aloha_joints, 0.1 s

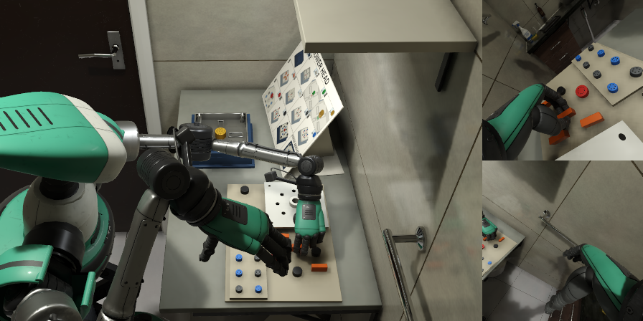R joints 137 52 -64 87 -91 116 -145, 439 -272 485, 0 0 -100, 100 0 0, 96, tips 15 -12 123, 21 106 124, 4 106 125, -13 107 122, -28 104 102. L joints 77 26 -57 61 96 -82 -65, 598 93 28, -1 -2 -100, 5 100 -2, 7, tips 15 -35 124, 24 -58 125, 6 -58 125, -10 -40 63, -21 -40 57. Torso joints 206. Base. Camera 427 -763 1154, 1 72 -69, 100 -1 1
[1.341, 0.454, -1.000, 1.071, 1.674, -1.435, -1.139, 0.08, 0.015, -0.035, 0.124, 0.024, -0.058, 0.125, 0.006, -0.058, 0.125, -0.010, -0.040, 0.063, -0.021, -0.040, 0.057, 2.387, 0.904, -1.125, 1.525, -1.590, 2.017, -2.525, 1.00, 0.015, -0.012, 0.123, 0.021, 0.106, 0.124, 0.004, 0.106, 0.125, -0.013, 0.107, 0.122, -0.028, 0.104, 0.102, 0.206, 0.000, 0.000, 0.000]

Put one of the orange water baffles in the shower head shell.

[1.345, 0.454, -0.998, 1.070, 1.675, -1.439, -1.137, 0.00, 0.017, -0.048, 0.119, 0.023, -0.051, 0.123, 0.006, -0.051, 0.122, -0.010, -0.040, 0.061, -0.020, -0.040, 0.055, 2.387, 0.904, -1.125, 1.525, -1.590, 2.017, -2.525, 1.00, 0.015, -0.012, 0.123, 0.021, 0.106, 0.124, 0.004, 0.106, 0.125, -0.013, 0.107, 0.122, -0.028, 0.104, 0.102, 0.206, 0.000, 0.000, 0.000]
